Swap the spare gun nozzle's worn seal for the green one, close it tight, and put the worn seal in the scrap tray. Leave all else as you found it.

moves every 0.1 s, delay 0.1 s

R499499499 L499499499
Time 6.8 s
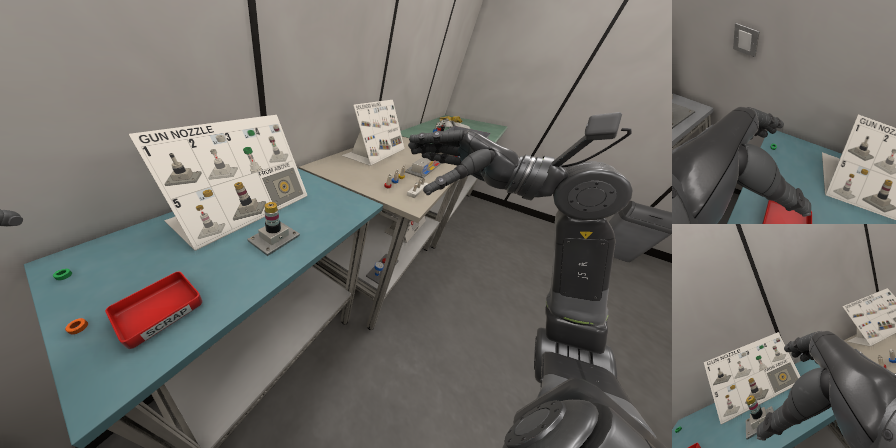C536 R542536346408537510494460592096t515488623i521606624m504606625r487607622l472604602e609599291 L409537296507558581599508486096t515512623i521394624m504394625r487393622l472396602e374537204

B505499500
B517498500
B532496500
L497503506 B540495500
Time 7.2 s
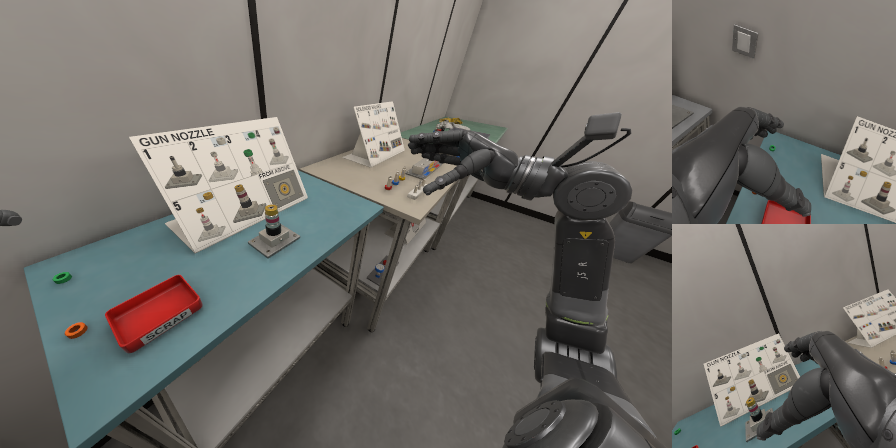C536 R542535346407536510494460591096t515488623i521606624m504606625r487607622l472604602e609599291 L408536296507557582599508486096t515512623i521394624m504394625r487393622l472396602e374537205

B538494501
B526496501
hold
hold
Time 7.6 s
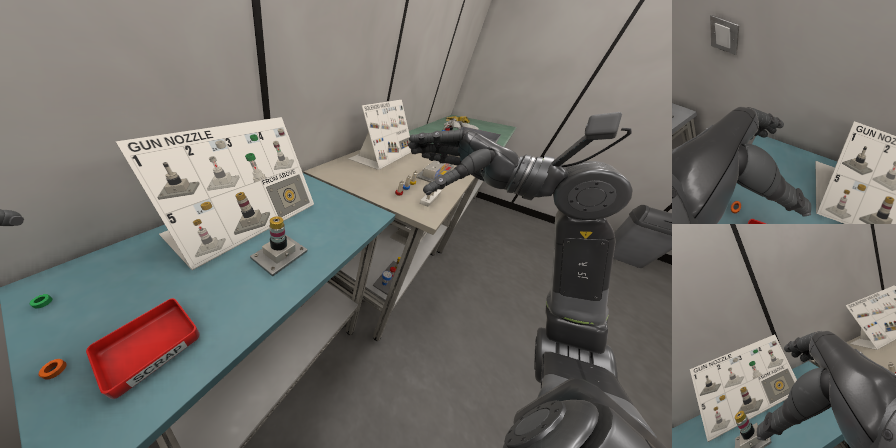C537 R542536346408537510494461592096t515488623i521606624m504606625r487607622l472604602e610598287 L409537295507558581599507486096t515512623i521394624m504394625r487393622l472396602e376537201

hold
hold
hold
R498501504
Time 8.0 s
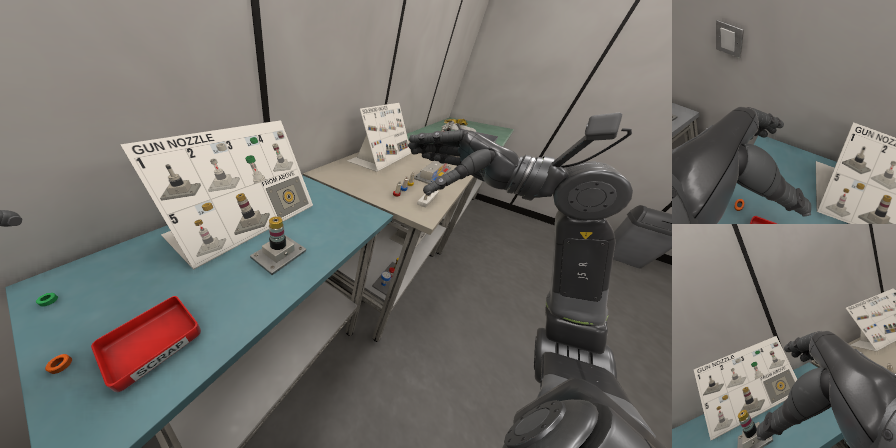C536 R542536346408537510494460592096t515488623i521606624m504606625r487607622l472604602e609599292 L409537296507558581599508486096t515512623i521394624m504394625r487393622l472396602e374537205

hold
hold
hold
hold
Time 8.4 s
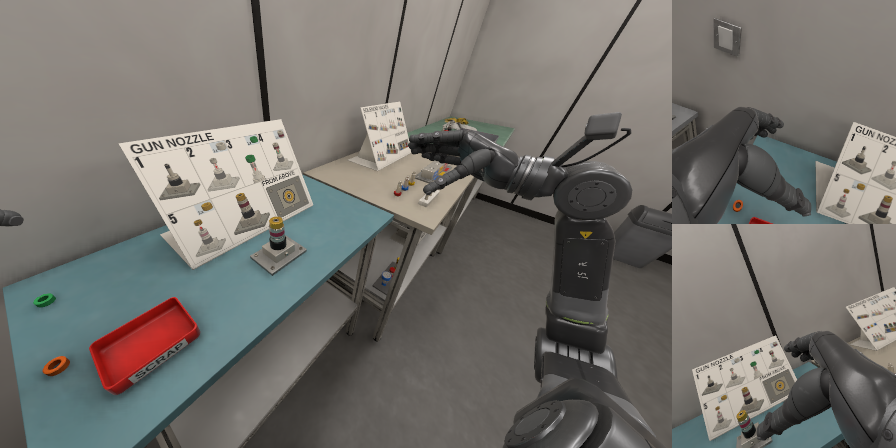C536 R542536346408537510494460592096t515488623i521606624m504606625r487607622l472604602e609599291 L409537296507558581599508486096t515512623i521394624m504394625r487393622l472396602e374537204

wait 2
Ri498500500m500487500r500495501
Ri496500500m500461491r500472499l501485506
Ri495500500m501443468r501440477l505454502
Rm502453453r502441452l507436478
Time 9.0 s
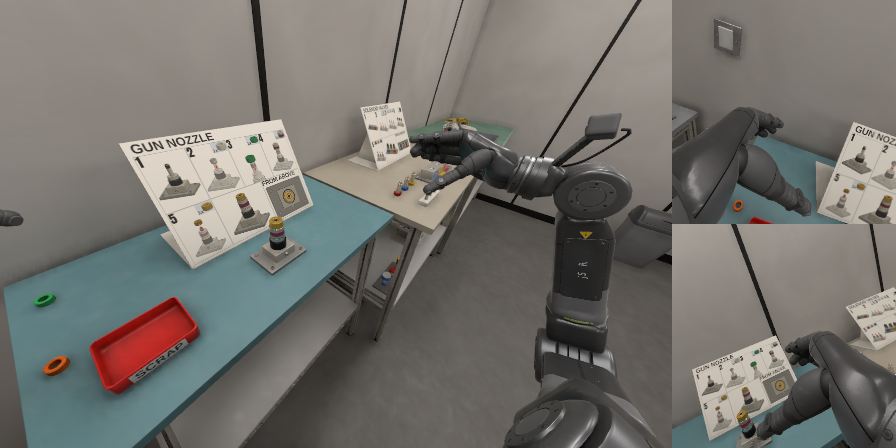C536 R542536346408537510494460592090t515488623i518605624m504580622r487589622l472596606e609599291 L409537296507558581599508486096t515512623i521394624m504394625r487393622l472396602e374537204

Ri498500500m502476459r504465447l506452454
Rm501494478r502491466l504479458
Rl501499476
hold
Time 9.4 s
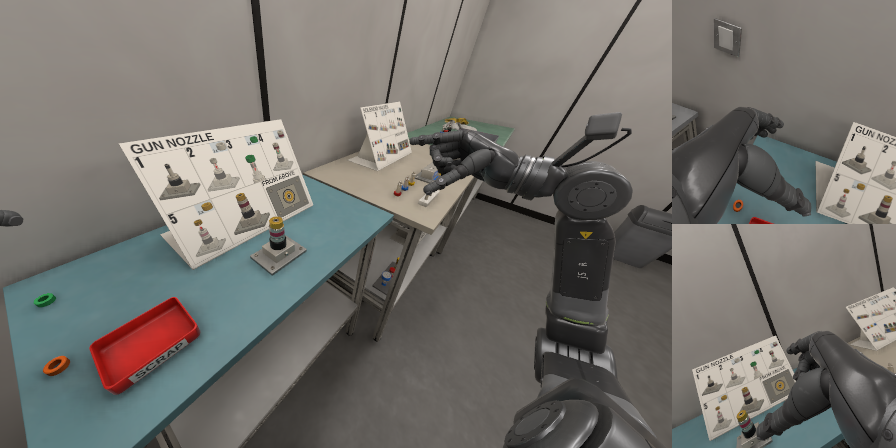C536 R542536346408537510494460592072t515488623i516605624m506544575r490540568l478538564e609599291 L409537296507558581599508486096t515512623i521394624m504394625r487393622l472396602e374537204

Rr500500499
Li499500500m500513500r500505501
Li496500500m500539491r500528499l501515506
Li495500500m501557468r501560478l505546502
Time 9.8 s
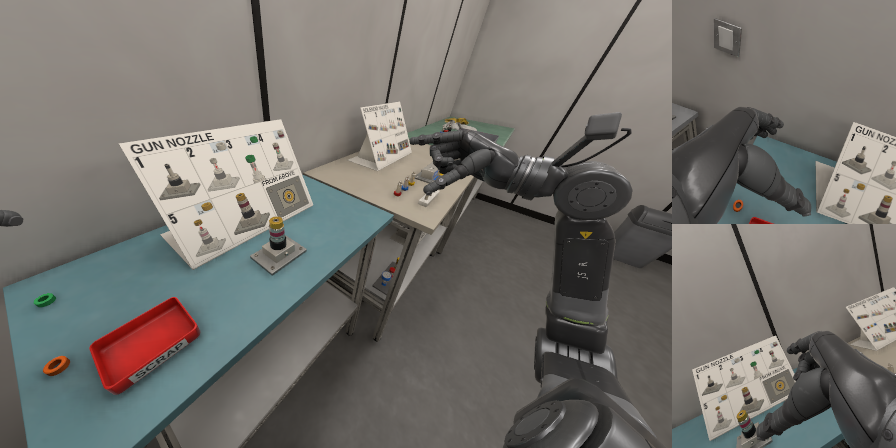C536 R542536346408537510494460592072t515488623i516605624m506544575r490540566l478539560e609599291 L409537296507558581599508486096t515512623i521394624m504401625r487396622l472396602e374537204

Li495500500m502547453r502560452l507564478
Lm502524459r504536447l506548454
Ll503521458
Ll500500478
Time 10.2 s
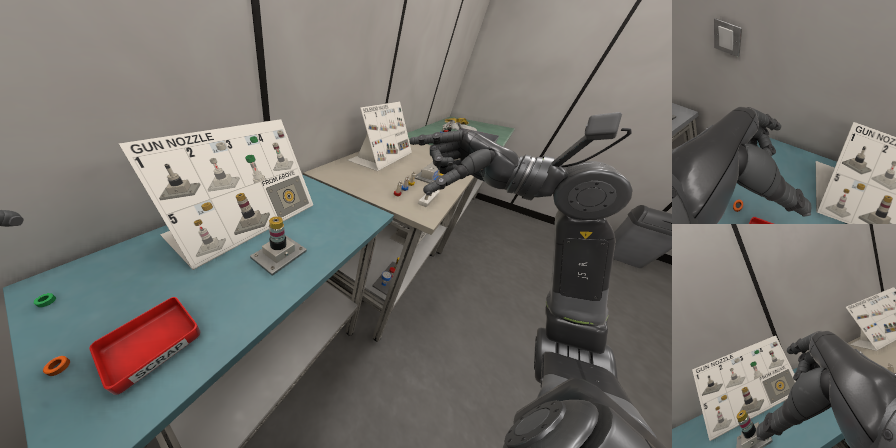C536 R542536346408537510494460592072t515488623i516605624m506544575r490540566l478539560e609599291 L409537296507558581599508486072t515512623i515395624m506456578r490461573l478463574e374537204

Ll501500496
Lr500500499l501500498
Ll501500498
hold
hold
Ll500500499
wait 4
R498498499
R496497498499499502500
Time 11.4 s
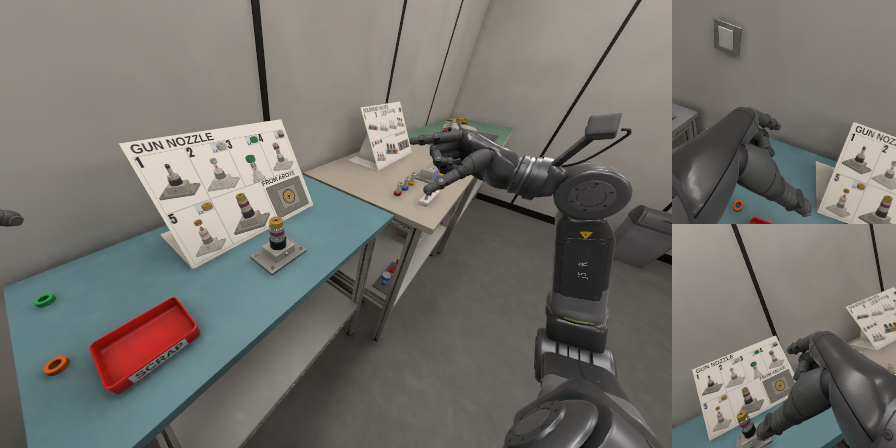C536 R542536346408537510494460592072t515488623i516605624m506544575r490540566l478539560e609599291 L409537296507558581599508486072t515512623i515395624m506456575r490460566l479461560e374537204

R492495496497497504500
R487493493495495507500
R483490491493493510500
R479488489491491512500
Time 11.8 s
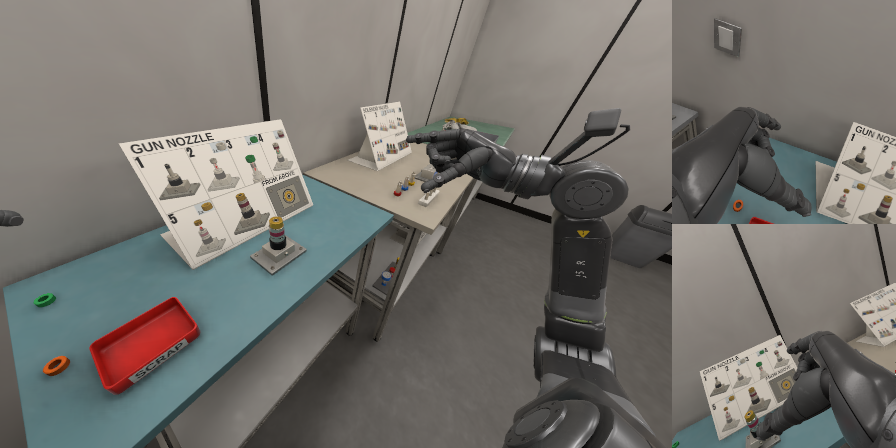C536 R539534345406533506493463593072t515488623i516605624m506544575r490540566l478539560e609598291 L409537296507558581599508486072t515512623i515395624m506456575r490460566l479461560e374537204

R476485486489488515500
R473483483486486517500
R472481481483484518500
R471479479479483519500
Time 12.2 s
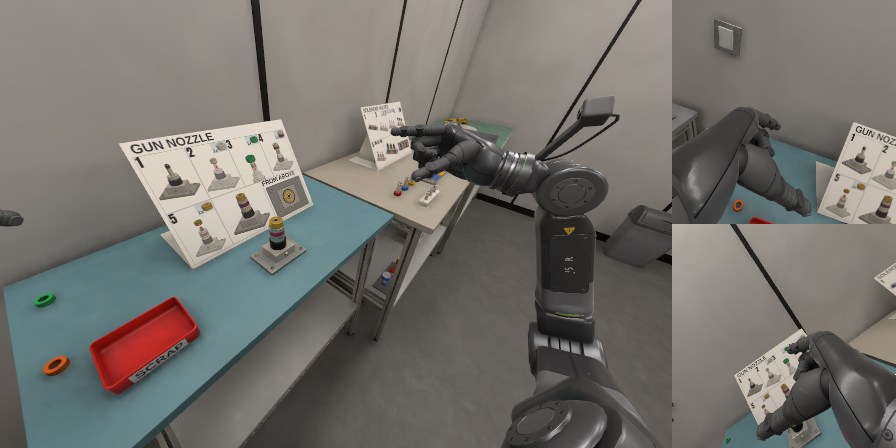C536 R530528339402514488485475596072t515488623i516605624m506544575r490540566l478539560e607598294 L409537296507558581599508486072t515512623i515395624m506456575r490460566l479461560e374537204

R472478478476481520500
R472477477472478521500e496495509
R473476478468476521500e496493510
R475477479464475520500
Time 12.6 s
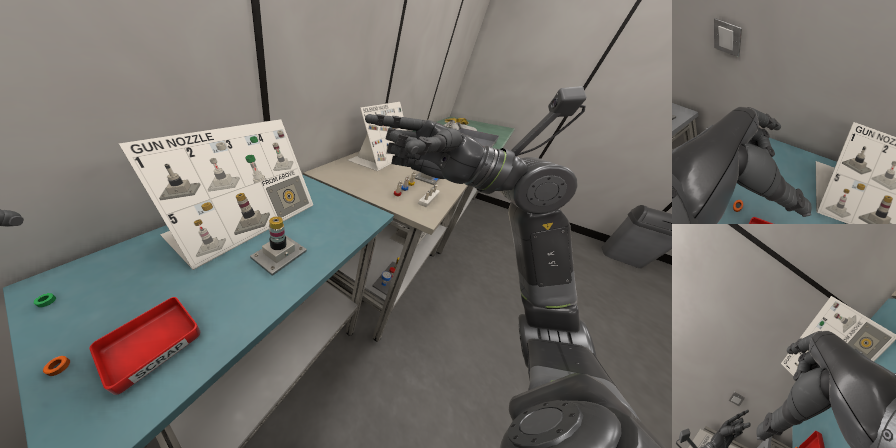C536 R520519330409480464464498593072t515488623i516605624m506544575r490540566l478539560e605596298 L409537296507558581599508486072t515512623i515395624m506456575r490460566l479461560e375537204

R477478481460473518500
R478479484456471517500
R479481489452470516500
R480484494450469515500
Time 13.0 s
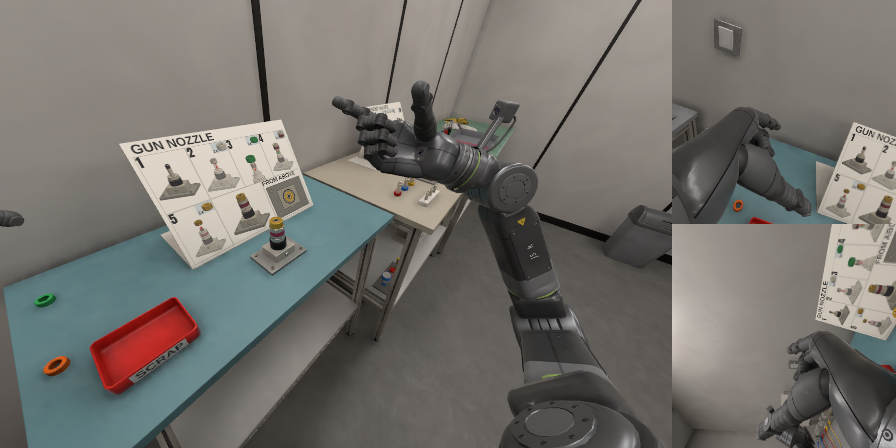C536 R511509323434438457431528567072t515488623i516605624m506544575r490540566l478539560e603593303 L409537296507558581599508486072t515512623i515395624m506456575r490460566l479461560e375537204

R480487500446468513500
R480489507443467513500
R481491515439466513500
R481493524435466514500
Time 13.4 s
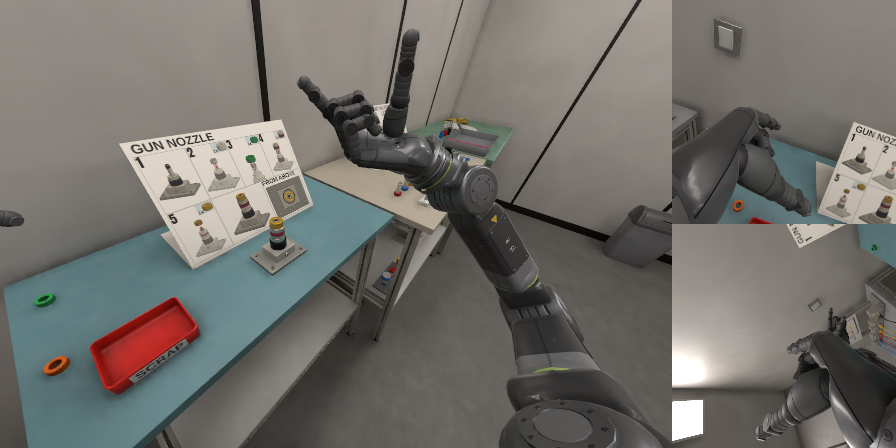C536 R505502324461408492408539506072t515488623i516605624m506544575r490540566l478539560e600589308 L409537296507558581599508486072t515512623i515395624m506456575r490460566l479461560e375537204

R480496533433467515500
R478500541429468517500
R475505546427470518500
R472511546427474517500e480477521
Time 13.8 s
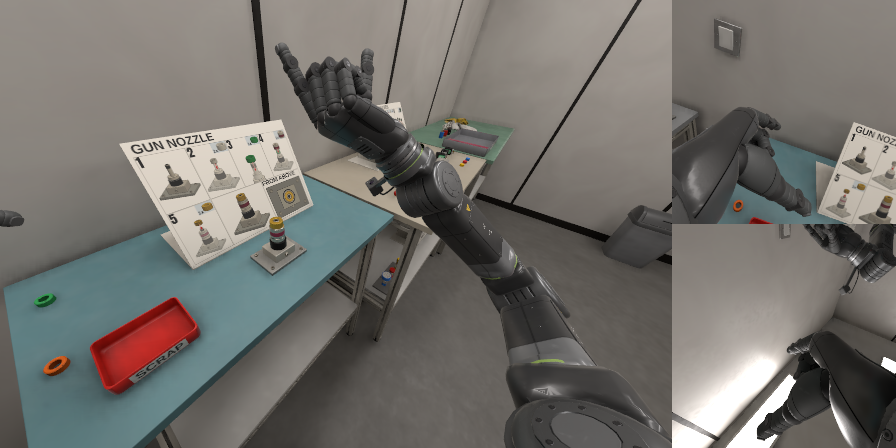C536 R497501339469423556416494446072t515488623i516605624m506544575r490540566l478539560e595584314 L409537296507558581599508486072t515512623i515395624m506456575r490460566l479461560e375537204

R470518540430478515500e481473519
R469525533432483514500e481471518
R468531524435487512500e481471516
R470535516438492509500e482468514
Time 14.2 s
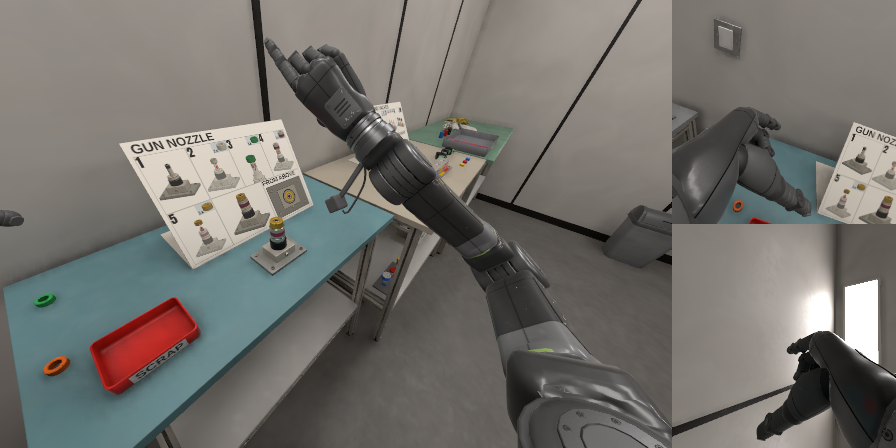C536 R485511357455490589441429462072t515488623i516605624m506544575r490540566l478539560e587575322 L409537296507558581599508486072t515512623i515395624m506456575r490460566l479461560e375537204

R474538509440497506500e482466512
R481539504445503503500e482467510
R487539500448508500500e483466508
R494537498454512496500e484465506
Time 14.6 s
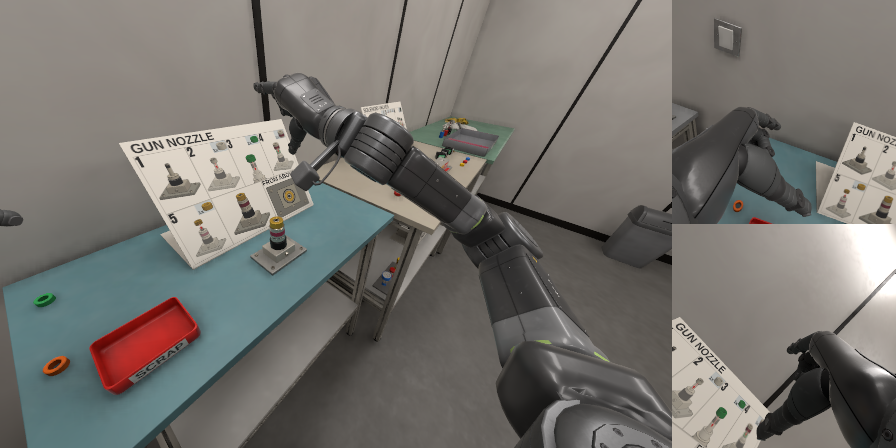C536 R474528361448551568450417525072t515488623i516606624m506544575r490540566l478539560e580563327 L409537295507558581599508486072t515512623i515395624m506456575r490460566l479461560e375537204

R500534495459514493500e484466504
R506531494465516491500e485467502
R511524493470517489500e485470501
R515519492475518488500e486472500
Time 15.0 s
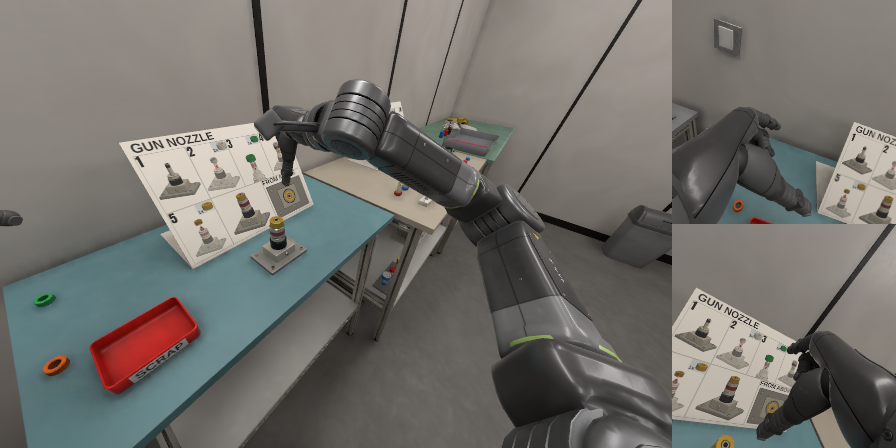C536 R474544359462585537455448573072t515488623i516606624m506544575r490540566l478539560e575550328 L409537295507558581599508486072t515512623i515395624m506456575r490460566l479461560e375537204

R516514491479516487500e485473499
R517510491482515487500e488475498
R517505491486513488500e489478498
R517503491488512490500e492481496
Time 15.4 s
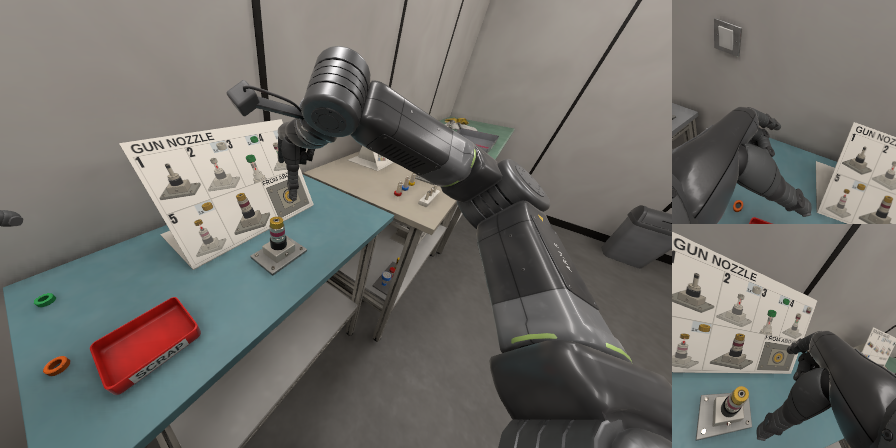C536 R480551355483597515468480592072t515488623i516606624m506544575r490540566l478539560e570540328 L409537295507558581599508486072t515512623i515395624m506456575r490460566l479461560e375537204

R514501492491510491500e493484497
R512498493493508493500e494486497
R509499494495506494500
R507499496496503496500
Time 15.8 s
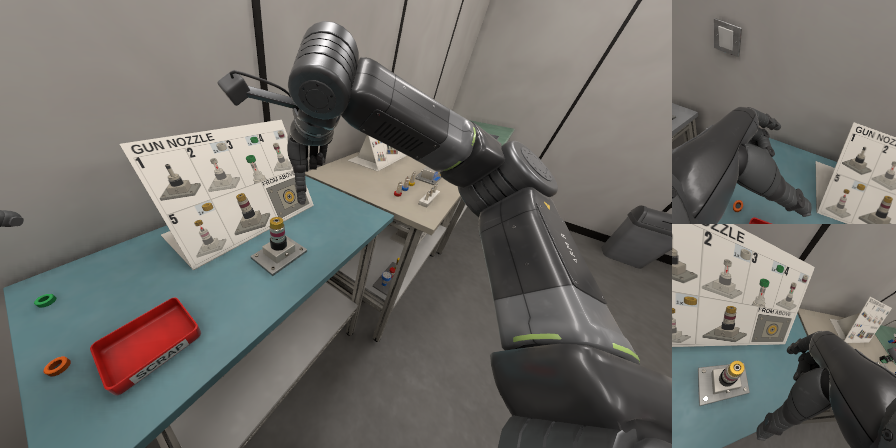C536 R486552352496600503480496598072t515488623i516606624m506544575r490540566l478539560e567534327 L409537295507558581599508486072t515512623i515395624m506456575r490460566l479461560e375537204

R504499498498502498500
hold
hold
hold
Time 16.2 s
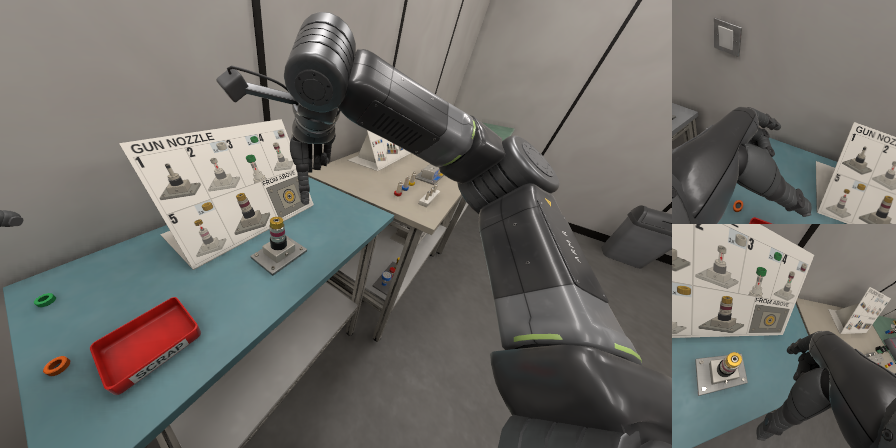C536 R488552351500600500484500599072t515488623i516606624m506544575r490540566l478539560e566533327 L409537295507558581599508486072t515512623i515395624m506456575r490460566l479461560e375537204

hold
R500498498
R501498498
hold
R501498499
hold
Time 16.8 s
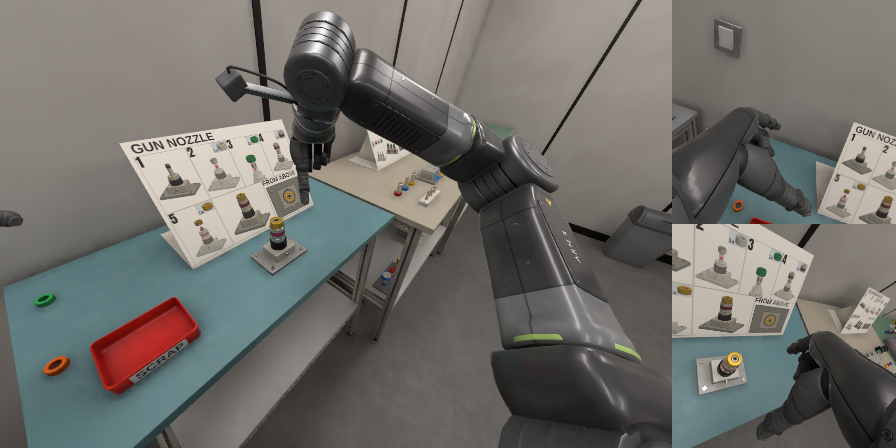C536 R488552351500600500483500599072t515488623i516606624m506544575r490540566l478539560e566533327 L409537295507558581599508486072t515512623i515395624m506456575r490460566l479461560e375537204

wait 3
R496503502t500504501i500496501 L507504503499502500500t500496501i500510502
R490508505t500510501i499491501 L515509507498504500500t500490502i500515502
R482516509t500511501i500489501 L524518514496506500500t500489501i500516501
R476521512t500513500i500487500 L530524519495509500500t500487500i500512500
